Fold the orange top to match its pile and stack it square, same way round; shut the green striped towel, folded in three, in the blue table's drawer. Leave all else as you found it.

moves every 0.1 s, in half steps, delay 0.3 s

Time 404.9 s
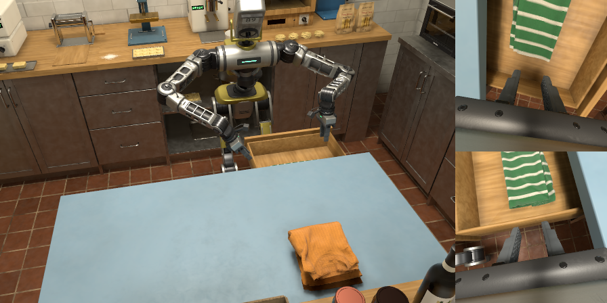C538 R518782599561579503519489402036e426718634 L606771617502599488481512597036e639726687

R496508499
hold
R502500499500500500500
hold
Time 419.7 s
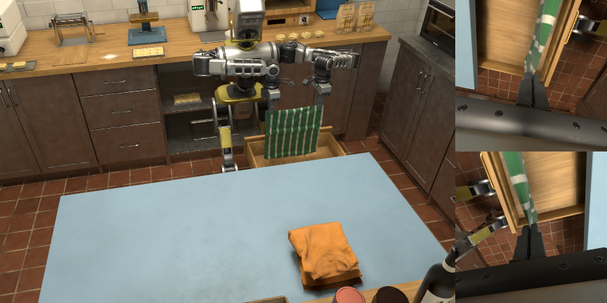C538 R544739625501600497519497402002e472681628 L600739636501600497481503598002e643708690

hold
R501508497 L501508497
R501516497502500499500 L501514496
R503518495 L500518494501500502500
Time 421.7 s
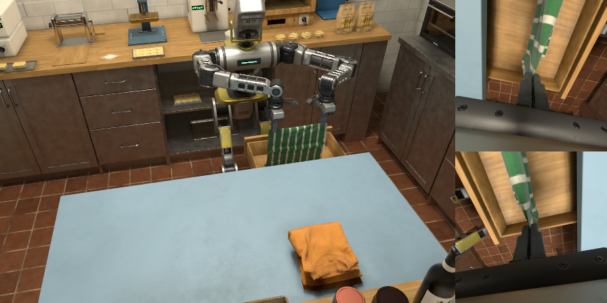C538 R547754610500600500519500402002e477692625 L603754620500600500481500598002e639713682

R506520473 L504520473
R504520473 L504520473
R504520473 L504520473
R504522473 L505522475
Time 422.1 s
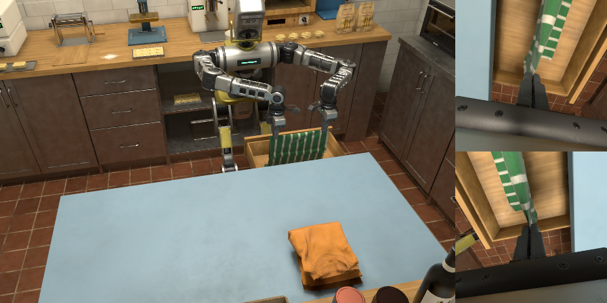C538 R548759603500600500519500402002e480696625 L604759614500600500481500598002e636715678

R505522475 L505522475
R505522477 L505520477
R504520480 L504520480
R505520482 L504520480
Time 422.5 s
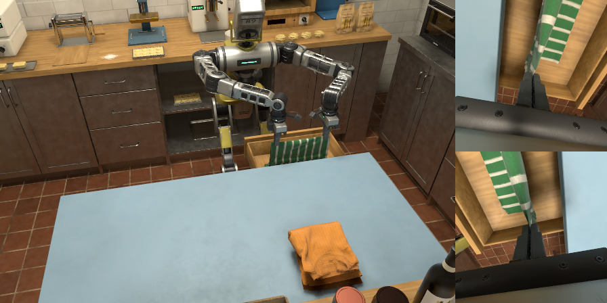C538 R549763597500600500519500402002e483699626 L605763608500600499481501598002e634716675

R503520482 L503520482
R501520485 L503522484
R502520487 L502520487
R503520489 L503520489
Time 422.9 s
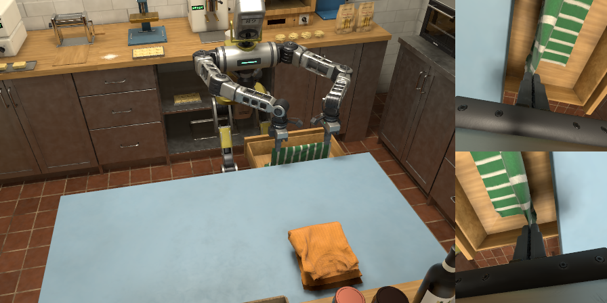C538 R550768593500600500519500402002e487703626 L606768603500600499481501598002e631718672

R503518489 L503518491
R503516491 L501516491
R502514493 L499514492
R501508496 L501508496503500501500
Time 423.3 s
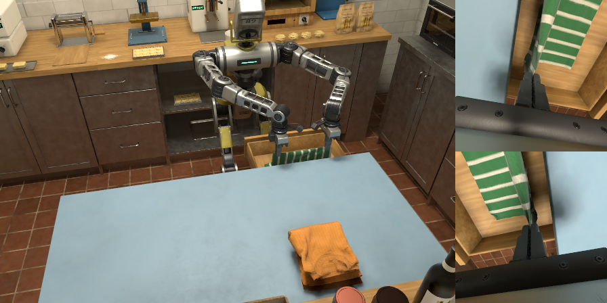C538 R551773590500600500519500402002e490707627 L607773601500600499481501598002e629720670

hold
L500498500500500500500
hold
L500500500
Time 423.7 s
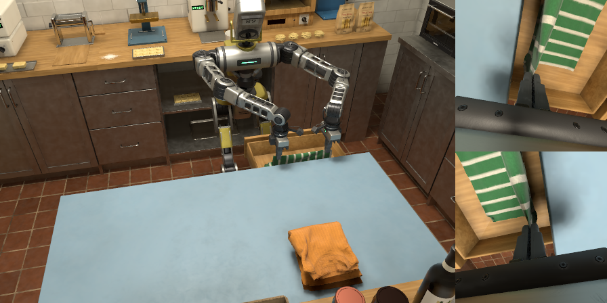C538 R551775588500600500519500402002e492709628 L607775599500600500481500598002e628721668

hold
hold
hold
hold
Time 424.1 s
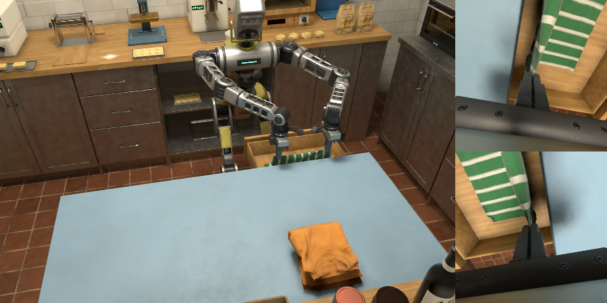C538 R551775589500600500519500402002e492709628 L607775599500600500481500598002e628721668

hold
hold
hold
R498502501
R499508503 L499506503
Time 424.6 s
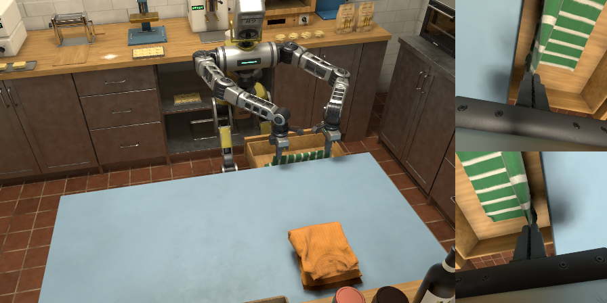C538 R551775589500600500519500402002e492709628 L607775599500600500481500598002e628721668

R499514503497500499500 L499514503497500499500
R499518504 L499520504496500499500
R500520506497500499500 L500520506496500499500
R500520506496500499500 L499520509496500499500
R498520507496500499500 L497520509496500499500
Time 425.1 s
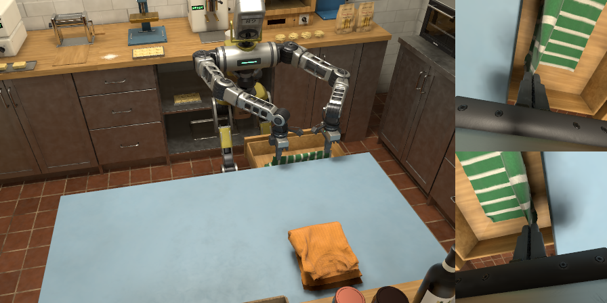C538 R551777589500600499519499402002e491709627 L607776600500600499481501598002e628721669

R497520511496500499500 L497520511496500499500
R496520514496500499500 L498520513496500499500
R495518518496500499500 L497518518496500499500
R497516522496500499500 L497518522496500499500
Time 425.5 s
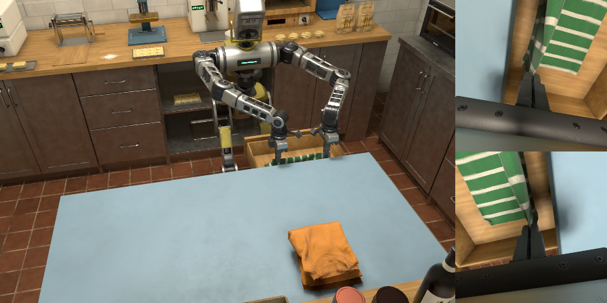C538 R551781590501600496519496402002e489711627 L606781601501600496481504598002e630723672

R495516525495500497500 L496516527496500499500
R494516527496500499500 L496516527496500499500
R496516527496500499500 L494518527496500499500
R496518527496500499500 L496518527496500499500
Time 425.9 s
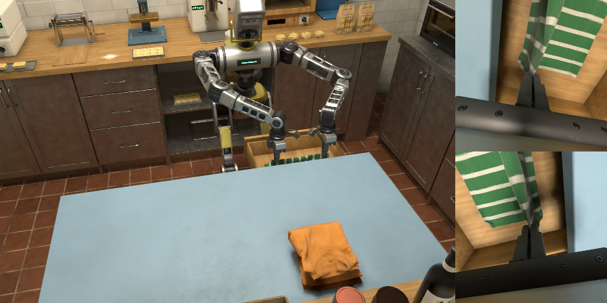C538 R550785594501600493519493402002e485711626 L606785604501600492481508598002e633725676

R494520527 L496520527
R496520527e496498499 L495520525
R496522527 L494522527
R496522527 L494522527
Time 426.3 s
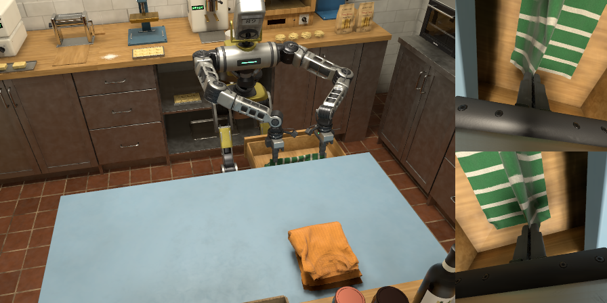C538 R549789600502599489519489402002e482711625 L605789611502599488481512597002e636726682

R493522525 L495522525
R495522523 L495522525e506498513
R495522525 L495522525
R497522524 L497520522
